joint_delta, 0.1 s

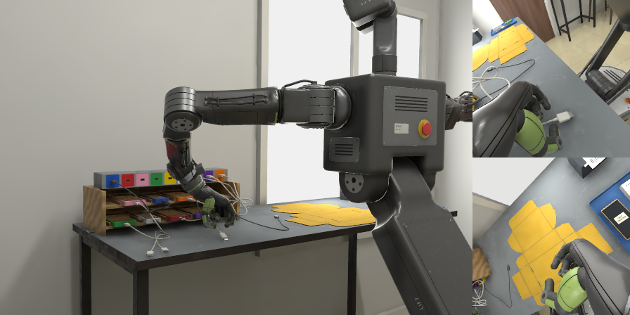R joints 117 79 -115 76 -51 77 -121, 471 -420 266, -3 91 -42, 55 -33 -77, 8, tips 17 30 107, 18 64 108, 6 44 74, -10 40 66, -21 39 59. L joints 91 63 -123 90 -45 63 96, 360 304 26, -27 2 -96, 3 100 1, 15, tips 17 -26 107, 17 -68 108, 6 -43 74, -10 -40 66, -21 -40 59. Torso joints 419. Base. Camera -830 940 303, 86 -50 -5, -50 -87 1

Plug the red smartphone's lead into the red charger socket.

R499499500500500499500501t500500500i500500500m500500500r500500500l500500500 L511562500581444412492501t501500500i500500500m500500500r500500499l500500500 B500500500
